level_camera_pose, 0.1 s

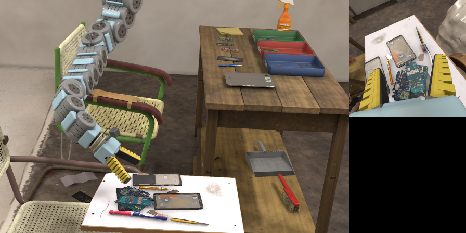R -96 848 1450, 78 60 -17, -21 0 -98, 92. Base. Camera 962, 2 41 91, 100 -4 0
R476712613578560483479500402092 B500500500

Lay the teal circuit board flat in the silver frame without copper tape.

R476717613
